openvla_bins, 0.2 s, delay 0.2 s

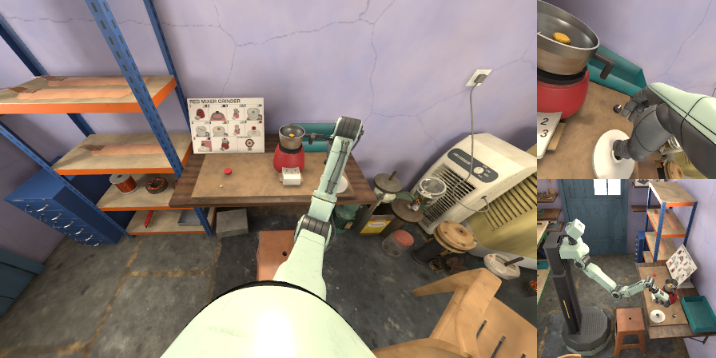R 277 -89 810, 1 68 73, 37 -68 63, 51, tips 20 21 148, 31 91 150, 8 91 150, -13 49 80. Base. Head 0 46. Camera 665, 0 -69 -72

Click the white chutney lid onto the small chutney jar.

138 145 137 128 125 124 112 128 128 128 128 128 128 128 128 128 128 128 128 128 128 128 128 128
